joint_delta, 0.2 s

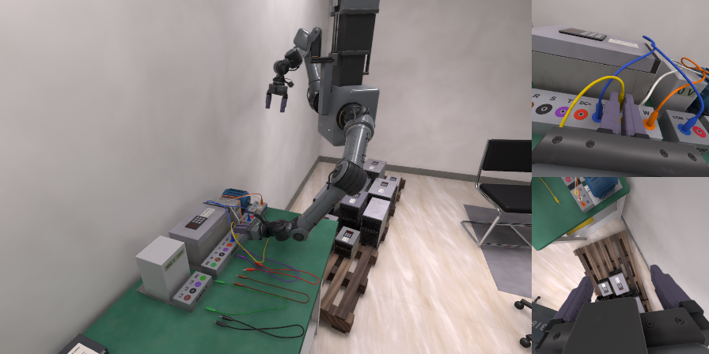R joints 0 141 47 138 -53 49 145, 312 -185 483, 18 5 -98, 61 -79 7, 94. L joints 61 60 -120 83 42 7 -101, 584 317 88, 82 -52 -23, -54 -84 0, 10. Torso joints 509. Base. Camera 605 1297 817, -14 -88 -45, -99 17 -2

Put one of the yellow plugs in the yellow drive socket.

L491492502487506503503490 B500500500
